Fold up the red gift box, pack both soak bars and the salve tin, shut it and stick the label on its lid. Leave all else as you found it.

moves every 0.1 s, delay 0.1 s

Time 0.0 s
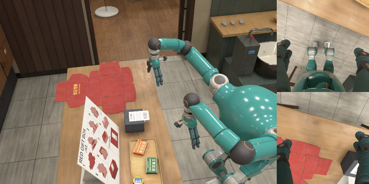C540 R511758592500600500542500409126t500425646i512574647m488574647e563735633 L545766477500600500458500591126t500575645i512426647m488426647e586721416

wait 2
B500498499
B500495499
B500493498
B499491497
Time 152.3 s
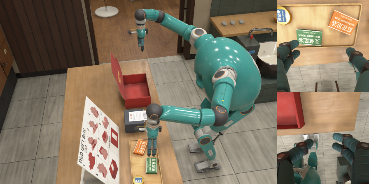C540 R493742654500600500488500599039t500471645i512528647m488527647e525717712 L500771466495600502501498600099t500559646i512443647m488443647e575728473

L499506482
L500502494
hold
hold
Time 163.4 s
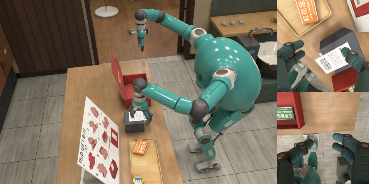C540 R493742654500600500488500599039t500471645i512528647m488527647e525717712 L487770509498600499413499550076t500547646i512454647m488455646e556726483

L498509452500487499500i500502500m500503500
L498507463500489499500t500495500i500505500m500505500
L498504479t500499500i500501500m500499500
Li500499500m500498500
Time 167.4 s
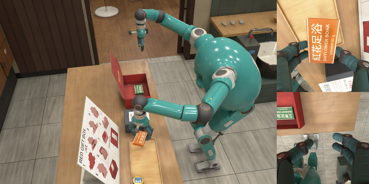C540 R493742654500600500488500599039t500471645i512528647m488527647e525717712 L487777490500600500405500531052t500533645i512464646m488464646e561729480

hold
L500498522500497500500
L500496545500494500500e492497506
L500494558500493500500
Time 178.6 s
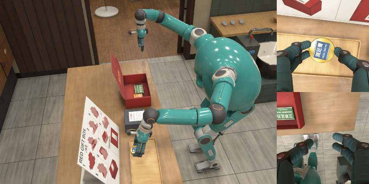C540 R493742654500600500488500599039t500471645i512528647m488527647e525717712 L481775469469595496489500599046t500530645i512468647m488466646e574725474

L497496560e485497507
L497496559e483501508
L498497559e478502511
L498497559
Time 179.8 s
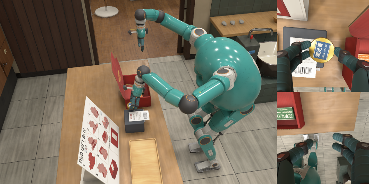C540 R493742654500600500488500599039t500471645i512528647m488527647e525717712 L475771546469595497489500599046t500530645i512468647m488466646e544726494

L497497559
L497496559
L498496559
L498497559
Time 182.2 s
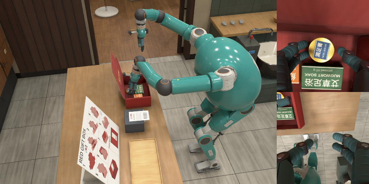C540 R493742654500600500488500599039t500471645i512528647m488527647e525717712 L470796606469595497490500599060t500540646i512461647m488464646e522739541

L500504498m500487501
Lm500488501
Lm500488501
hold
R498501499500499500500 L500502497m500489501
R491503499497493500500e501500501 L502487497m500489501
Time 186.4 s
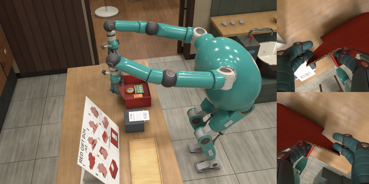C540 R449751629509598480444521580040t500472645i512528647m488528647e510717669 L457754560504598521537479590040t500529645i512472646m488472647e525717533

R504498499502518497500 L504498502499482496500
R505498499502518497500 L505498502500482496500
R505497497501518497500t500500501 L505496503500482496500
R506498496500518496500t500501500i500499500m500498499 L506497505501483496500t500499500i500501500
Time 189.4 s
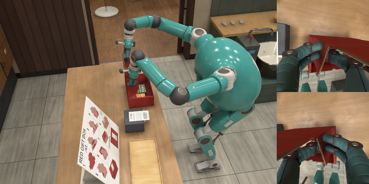C540 R468749625481593469490529595000t500493642i512507642m488510645e518720701 L474752569473593524485471595000t500506641i512493642m488488645e537723503

R521513499493497518500t500520488i500476485m500483493 L522510504503502519500
R521517499493497517500 L522513504504503519500t500480488i500523486m500517493
R521520499493496516500 L522516504504504517500
R520524499493495514500 L521520504505505515500
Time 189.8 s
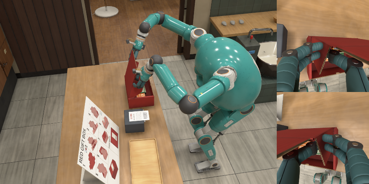C540 R477752626457581461479534592000t500492642i512506642m488509645e528722717 L483755570449581527496466594000t500507642i512493642m488488645e547727491

R518527499493495512500i500476485m500485493 L520523504505505513500e522513480
R516529499493494511500 L517526504504506512500e521512482
R514529499493494510500 L515526504504506512500e519516485
R511522498495495507500t500523486m500487493 L510518504504504508500t500478486i500523486m500513494
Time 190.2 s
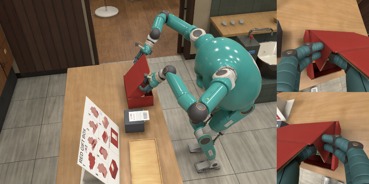C540 R485760627445567451467537587000t500491643i512506641m488508645e538725727 L492763571434568534509463592000t500508643i512493641m488490645e556731482

L505510503
Rt500524485i500477486m500490495 L500503503501502500500
hold
Lm500510496
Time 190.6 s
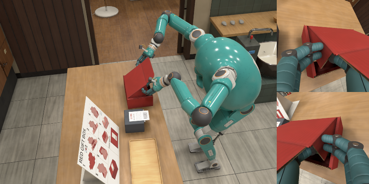C540 R487764627441561446462538584000t500490643i512506640m488507644e542727731 L494767572430561536515462591000t500509643i512493641m488491644e560735480

Lt500479487i500522487m500508496
Lt500482489i500520489m500507497
L499502502t500492496i500509496m500503499
Lt500501500i500500501m500499500
Lt500502500i500498500m500498500
Lt500503500i500497501m500497500
Ri500476485m500491496 L499501501i500498500
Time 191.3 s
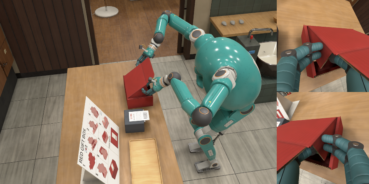C540 R487765627441561446462538584000t500490643i512506640m488507644e542727731 L495767572430561537515462591003t500510643i512492641m488489645e560735480

hold
Li500499500
Lt500502500i500499500
Lt500509501i500491503m500494501
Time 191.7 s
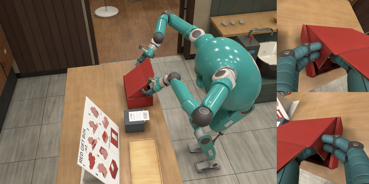C540 R487765627441561446462538584000t500490643i512506640m488507644e541727730 L495767572431561538516462591007t500512643i512489641m488486645e560735479

Lt500512501i500487504m500492501
Lt500512502i500489504m500491502
Rt500525485m500492497 Lt500510501i500495502
Lt500507502i500500502m500498501
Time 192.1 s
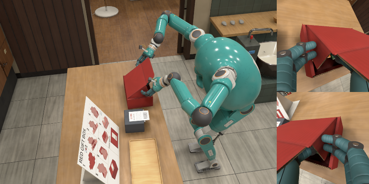C540 R487765627441561446462538584000t500490643i512505640m488507644e541727730 L495767572431561538516461591029t500524645i512478645m488478646e560735480

Lt500504501i500501501
Lt500501501m500501500
Lt500499500
Lt500498500
Ri500475484 Lt500497500
L503500500500500498500t500496499
L507500500501500497500i500499500
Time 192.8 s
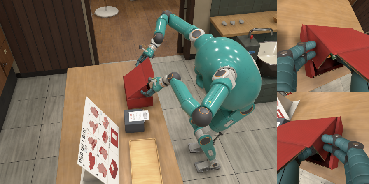C540 R487765627441561446462538584000t500490643i512506640m488507644e541727730 L495767572431561538516462591032t500527646i512478646m488478647e560735480

L517499501501500493500
L527498502501500488500
Ri500475483m500493497 L529495492501500487500
L526492477501500487500
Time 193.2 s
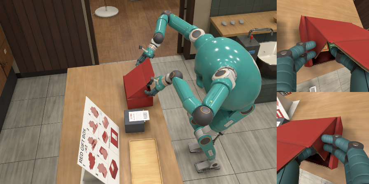C540 R487765627441561446462538584000t500490643i512505640m488508644e541727730 L502767573437567539512459590029t500524645i512478646m488478647e561732479

L518489472506501485500
L509487476513501482500
L501487485519500480500
R500504499 L497488495524500478500
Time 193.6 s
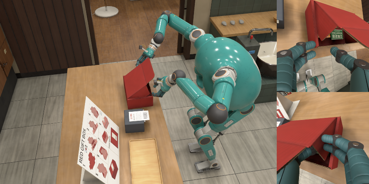C540 R487765627441561446462538584000t500490643i512505640m488508644e541727730 L511763563453575547502448585029t500524645i512477646m488478647e577723473

L495490500526500477500
Rm500493498 L494490501526500477500
L495491502526500477500e495511500
L495491502526500477500e495515499
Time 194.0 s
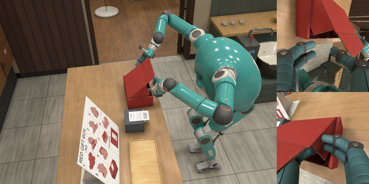C540 R487765627441561446462538584000t500490643i512505640m488508644e541727730 L509758563475564573481423561029t500524645i512477646m488478647e581725471

L495491502527500477500
L496491502527500477500
L496491503526499477500
L496492503525499477500
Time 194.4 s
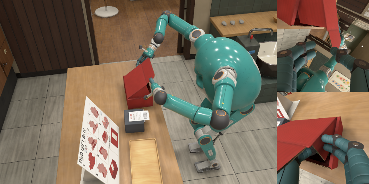C540 R487765627441561446461538584000t500490643i512505640m488508645e541727730 L508753564491535593453416527029t500524645i512477646m488478647e577733472

L497494501518500484500
L498497500508500494500
Ri500474482m500494498 L500499501502500499500
hold
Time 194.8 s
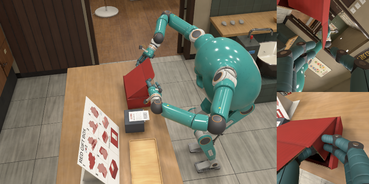C540 R487765627441561446461538584000t500490643i512505640m488508645e541727730 L507750565495511599436424505029t500524645i512477646m488478647e576741472

L500501500
hold
hold
L500501500
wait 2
Rt500525484m500495499 L499501511500500497500t500499500i500501500m500502500
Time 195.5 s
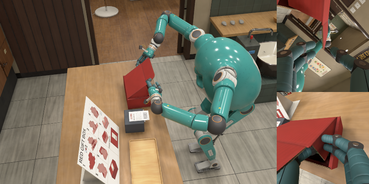C540 R487765627441561446461538584000t500490643i512505640m488508645e541727730 L507750565495511599436424505029t500524645i512477646m488478647e576741472

L498502522501500494500t500497499i500503499m500504499
L497502524501500493500t500486495i500511497m500512496
L498502519500500494500t500496500i500504500m500504500
L499501511t500498502i500502501
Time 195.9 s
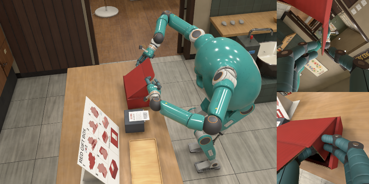C540 R487765627441561446461538584000t500490643i512505640m488508645e541727730 L506751573496510599430429504016t500517643i512483645m488485645e572743474

Lt500494499i500505499m500505499
Lt500501501i500500501m500499501
Lt500493497i500506498m500507498
Lt500501502i500500501m500500501
Lt500494499i500504499m500505499
Lt500485494i500511496m500511496
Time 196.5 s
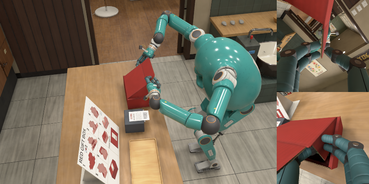C540 R487765627441561446461538584000t500490643i512505640m488508645e541727730 L506751575496510599429430504008t500513644i512487645m488488645e570744475

Lt500498500i500501500m500502500
Lt500506503i500497502m500496502
Lt500509504i500495503m500495502
Lm500495501
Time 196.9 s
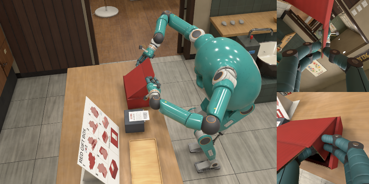C540 R487765627441561446462538584000t500490643i512505640m488508645e541727730 L506751575496510599429430504003t500510644i512489645m488490646e570744475

Lt500502500i500499500m500498500
hold
Lm500501500
Rm500496499
L499499500
hold
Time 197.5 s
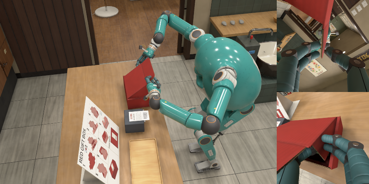C540 R487765627441561446462538584000t500490643i512505640m488508645e541727730 L506751575496510599429430504011t500515645i512487646m488486647e570744475

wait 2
Lt500497499i500502500m500503499
Lt500487494i500510496m500511495
Lt500497499i500502499m500503499
Lt500488495i500510496m500511496
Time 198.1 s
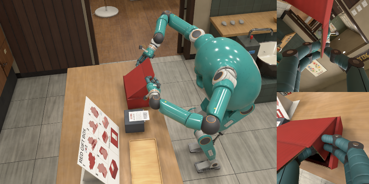C540 R487765627441561446462538584000t500490643i512505640m488508645e541727730 L506751575496510599429430504001t500508643i512491645m488491645e570744475

Lt500481489i500516492m500517492
Lt500480488i500518492m500519491
Lt500477485i500520490m500521489
Lt500477485i500520489m500522488
Lt500475484i500521489m500523488
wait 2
Li500522488m500523487
Rt500521488i500478485m500500501
Rt500518490i500480488m500501501
Rt500509496i500490495
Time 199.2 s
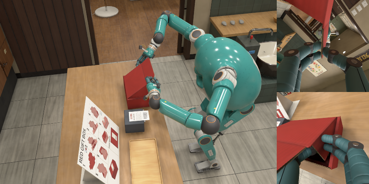C540 R487765627442561446462538584000t500490643i512505640m488508645e541727730 L506751575496510599429430504000t500506642i512492645m488492645e570744475

R500504500t500500499i500499500m500499499
Rt500499500i500501500m500500499
Rt500498500i500503501m500501500
Rt500497500i500504501m500503500
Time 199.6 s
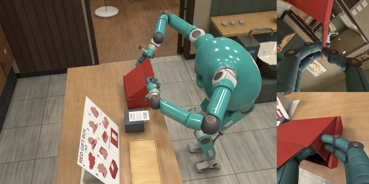C540 R487765627442561446462538584003t500488644i512505640m488510646e541727730 L506751575496510599429430504000t500506642i512492645m488492645e570744475

hold
Ri500501500
Rt500498500i500500501m500504500
Rt500494501i500507503m500508500
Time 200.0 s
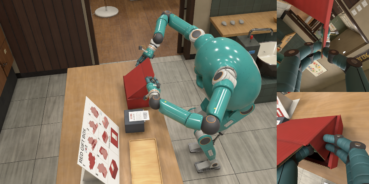C540 R487766627443561445461539584009t500485644i512509641m488513646e541727730 L506750574496510599429430504000t500506642i512493644m488492645e570744475

Rt500493502i500510505m500508501
Ri500510504
Rt500496501i500507503m500503501
Rt500498500i500504501
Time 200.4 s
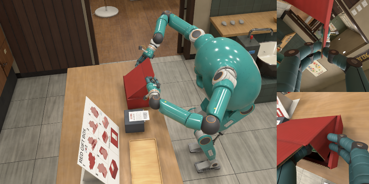C540 R487766627443561445461539584024t500479645i512518646m488520646e541727730 L506750574496510599429430504000t500506642i512493644m488492645e570744475

Ri500503501m500501500
R504500501500500498500
R512499502501500495500
R521497503501500492500t500499500i500501500m500501500
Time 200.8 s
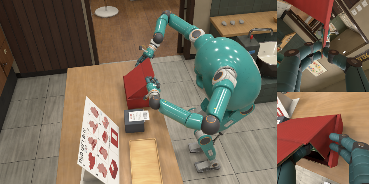C540 R489766627444563446462539584027t500477645i512521647m488521646e542727731 L506751575496510599429430504000t500506642i512493644m488492645e570744475

R530496505501500488500i500501500
R528494516501500486500
R518490532502500487500 Lt500476484i500520489m500524486
R503489536499495490500t500497500i500504500m500504500
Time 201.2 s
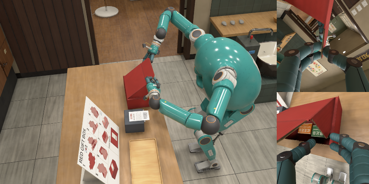C540 R500764633456573447469543585029t500476645i512522647m488522647e547722733 L506751574496510599429430504000t500506642i512493644m488492645e570744475

R488490526494488495500
R478492518491483499500t500498500i500502500m500502500
R474493514489481501500t500495500i500505500m500505500
R473493511488480502500i500504500m500504500
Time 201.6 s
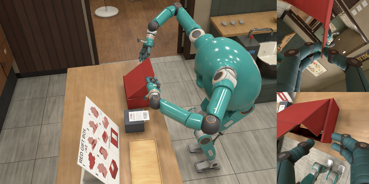C540 R494759643470570435458551575035t500474645i512525647m488525647e560716738 L506751575496510599429430504000t500506642i512493644m488492645e570744475

R472494508488479503500
R468494505487476503500t500495500i500505500m500505500
R465495501486475503500
R464498493485475504500t500494500i500506500m500507500
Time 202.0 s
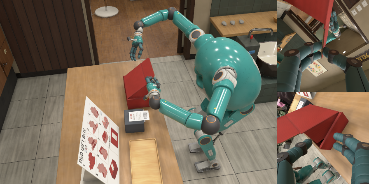C540 R481756646493555417436561546045t500468645i512530647m488530647e551724736 L506751575496510599429430504000t500506642i512493644m488492645e570744475

R466501485486477504500t500497500i500504500m500504500e444542462
R468505475488479503500t500493500i500507500m500507500e444543450
R470508468489481503500t500496500i500504500m500503500e448538440
R474509462490483502500t500492500i500507500m500507500e454527433
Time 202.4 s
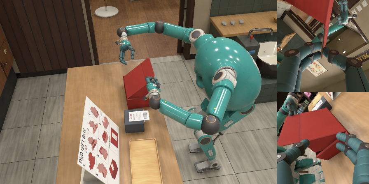C540 R467756637520538410423564510057t500462645i512537647m488537647e528741719 L506750575496510599429430504000t500506642i512493644m488492645e570744475

R480509457492485502500t500497500i500503500m500503500
R489507453494488501500t500494500i500506500m500507500
R496505452496492501500t500497500i500503500m500503500
R501505454497495501500t500495500i500505500m500505500
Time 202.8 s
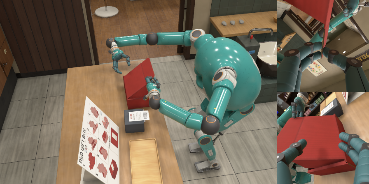C540 R462759618539528412423562486069t500457645i512542647m488542647e512749690 L506750575496510599429430504000t500506642i512493644m488492645e570744475

R503504455498497501500t500497500
R503503454498497501500t500496500i500505500m500505500
R504502454498497501500
R504503458499497500500t500497500i500504500m500503500
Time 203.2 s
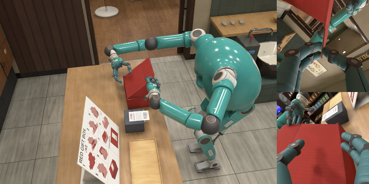C540 R464761599544525414423560479077t500452645i512546647m488547647e509750675 L506750575496510599429430504000t500506642i512493644m488492645e570744475

R503502464499498500500m500502500
R502502477499499500500
Rt500499500
hold
